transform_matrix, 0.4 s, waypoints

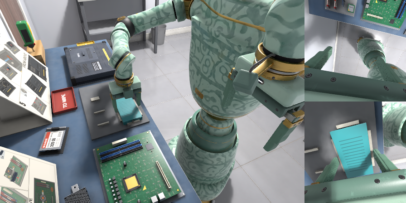R 461 -58 41, -1 0 -100, -100 -1 1, 86. L 324 340 304, 0 0 -100, 0 -100 0, 110. Base. Camera 602 496 588, -30 -67 -68, -92 40 2
right matrix: 0.006 -1.000 -0.012 0.461 -1.000 -0.006 -0.004 -0.058 0.004 0.012 -1.000 0.041; gripper: 0.086
left matrix: 1.000 0.001 0.000 0.324 0.001 -1.000 0.000 0.340 0.000 0.000 -1.000 0.304; gripper: 0.110
base: 0.000 0.000 0.000

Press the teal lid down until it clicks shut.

right matrix: 0.006 -1.000 -0.011 0.462 -1.000 -0.006 -0.004 -0.058 0.004 0.011 -1.000 0.052; gripper: 0.040
left matrix: 1.000 0.001 0.001 0.324 0.001 -1.000 0.000 0.340 0.001 0.000 -1.000 0.304
